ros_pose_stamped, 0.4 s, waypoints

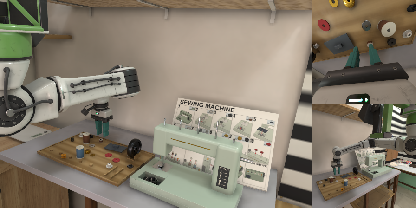R 873 298 67, 8 0 -100, -10 99 -1, 31. Base. Camera 126 -556 540, 78 57 -27, 60 -79 6
pose: {position: {x: 0.8731, y: 0.2975, z: 0.0668}, orientation: {x: -0.052, y: 0.998, z: -0.001, w: 0.041}}
gripper: {position: 0.0309}
base: {forward: 0.0000, left: 0.0000, turn_left: 0.000}

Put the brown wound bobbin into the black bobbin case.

pose: {position: {x: 0.8789, y: 0.3196, z: 0.0608}, orientation: {x: -0.052, y: 0.998, z: 0.000, w: 0.044}}
base: {forward: 0.0003, left: 0.0000, turn_left: 0.000}
